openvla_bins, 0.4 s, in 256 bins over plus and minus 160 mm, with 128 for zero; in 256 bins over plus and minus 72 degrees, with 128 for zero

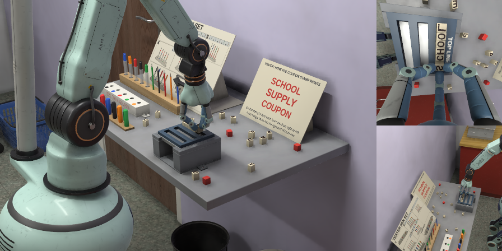R 36 -1 1762, 10 83 55, 98 -17 7, 9, tips 0 -16 146, 14 9 146, -5 3 141. Base. Camera 868, -4 -90 -43

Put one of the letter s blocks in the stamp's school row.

126 132 130 128 128 128 0 128 128 128 128 128 128 128 128 128 128 128 128
